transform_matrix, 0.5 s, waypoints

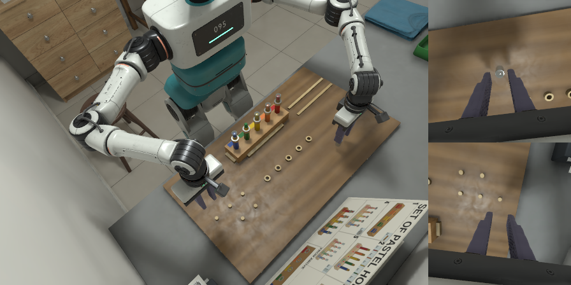R 493 -359 175, 0 0 -100, 6 -100 0, 28. L 581 142 78, -1 0 -100, 6 -100 0, 32. Base. Camera 809 -448 970, -48 24 -84, 62 77 -14
right matrix: 0.998 0.062 0.001 0.493 0.062 -0.998 0.002 -0.359 0.001 -0.002 -1.000 0.175; gripper: 0.028
left matrix: 0.998 0.060 -0.006 0.581 0.060 -0.998 0.004 0.142 -0.006 -0.004 -1.000 0.078; gripper: 0.032
base: 0.000 0.000 0.000

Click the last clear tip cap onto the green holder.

left matrix: 0.998 0.061 -0.003 0.580 0.061 -0.998 0.005 0.142 -0.002 -0.005 -1.000 0.066
